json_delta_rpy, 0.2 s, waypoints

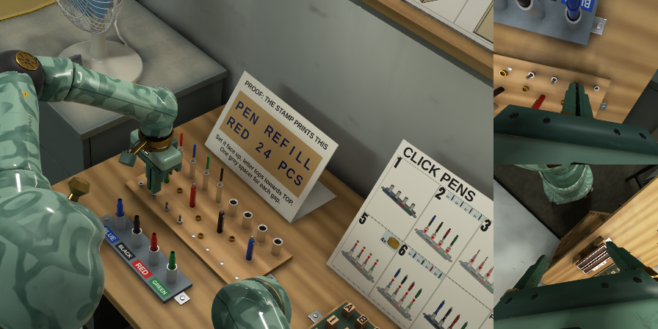R 349 7 243, 0 0 -100, 0 100 0, 110. L 316 624 51, -1 0 -100, -50 87 0, 4. Base. Camera 166 -478 1159, 22 70 -68, 97 -21 10

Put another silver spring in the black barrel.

{"right": {"position": {"x": -0.2, "y": -0.2, "z": 0.1}}, "left": {"position": {"x": -3.4, "y": -8.9, "z": 31.4}, "rotation": {"roll": 0.1, "pitch": 0.0, "yaw": 0.0}, "grip": 0.00}}
